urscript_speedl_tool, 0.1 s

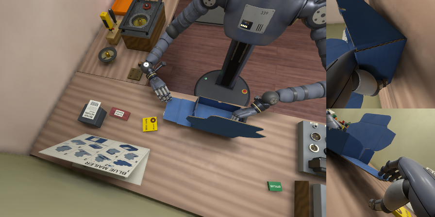R -71 860 437, 36 71 -61, 36 -71 -61, 57, tips 15 11 125, 21 83 126, 4 83 125, -12 84 122, -28 86 109. L 295 896 247, -23 63 -74, 97 6 -25, 4, tips 16 -39 123, 21 -58 124, 4 -57 123, -12 -55 121, -28 -58 110. Base. Camera 929, -10 91 39, 99 11 0

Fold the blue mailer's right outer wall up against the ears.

speedl(in_tool([-0.006, -0.010, 0.006, 0.00, 0.00, 0.00]), a=5) # right
rq_move(104) # right
set_thumb([0.000, 0.000, 0.000]) # right
set_index([0.000, 0.000, 0.000]) # right
set_middle([0.000, 0.000, 0.000]) # right
set_ring([0.000, 0.000, 0.000]) # right
set_little([0.000, 0.000, 0.000]) # right
speedl(in_tool([0.006, 0.004, -0.001, 0.07, 0.01, 0.01]), a=5) # left
rq_move(255) # left
set_thumb([0.000, 0.000, 0.000]) # left
set_index([0.000, 0.000, 0.000]) # left
set_middle([0.000, 0.000, 0.000]) # left
set_ring([0.000, 0.000, 0.000]) # left
set_little([0.000, 0.000, 0.000]) # left
set_base([0.000, 0.000, 0.00])
